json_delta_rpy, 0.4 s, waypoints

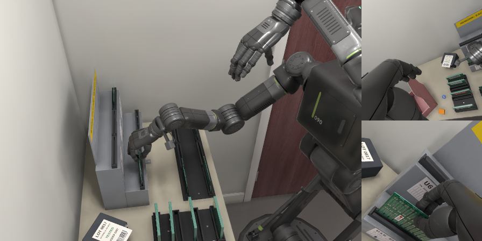R 634 -288 1005, 6 -12 -99, 97 -25 9, 0, tips 15 42 124, 24 53 125, 5 52 125, -10 43 56, -22 41 51. L 364 -71 1452, 0 0 -100, -100 0 0, 96, tips 15 12 123, 21 -106 124, 4 -106 125, -13 -107 122, -28 -104 102. Base. Camera 862 552 1960, -32 -67 -67, -91 42 0

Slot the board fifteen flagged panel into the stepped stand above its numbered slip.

{"right": {"position": {"x": 0.3, "y": 1.3, "z": -14.6}, "rotation": {"roll": -0.3, "pitch": -0.1, "yaw": 0.5}, "thumb": {"thumb_x": 1.0, "thumb_y": 15.0, "thumb_z": -6.0}, "index": {"index_x": -1.5, "index_y": -6.0, "index_z": -2.2}, "middle": {"middle_x": -0.2, "middle_y": -7.3, "middle_z": -3.6}, "ring": {"ring_x": -0.2, "ring_y": -0.2, "ring_z": 0.0}, "little": {"little_x": 0.4, "little_y": 0.0, "little_z": 0.1}}, "left": {"position": {"x": -0.1, "y": -0.1, "z": 0.1}, "rotation": {"roll": 0.1, "pitch": 0.0, "yaw": 0.0}}, "base": {"forward": 0.1, "left": 0.0, "turn_left": 0.0}}
